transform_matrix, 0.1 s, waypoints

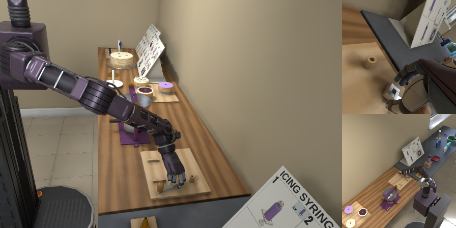R 588 -360 39, 0 1 -100, 42 -91 -1, 36, tips 13 15 104, 19 64 105, 5 64 105, -8 33 55, -18 32 50. Base. Camera 364 -1036 707, 22 85 -48, 97 -20 10
matrix: 0.906 0.423 -0.003 0.588 0.423 -0.906 0.008 -0.360 0.001 -0.009 -1.000 0.039; gripper: 0.036; thumb: 0.013 0.015 0.104; index: 0.019 0.064 0.105; middle: 0.005 0.064 0.105; ring: -0.008 0.033 0.055; little: -0.018 0.032 0.050
base: 0.000 0.000 0.000

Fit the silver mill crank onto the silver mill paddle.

matrix: 0.909 0.417 -0.002 0.588 0.417 -0.909 0.000 -0.360 -0.002 -0.001 -1.000 0.027; gripper: 0.034; thumb: 0.013 0.017 0.104; index: 0.019 0.061 0.105; middle: 0.005 0.062 0.105; little: -0.018 0.032 0.051
base: 0.000 0.000 -0.001
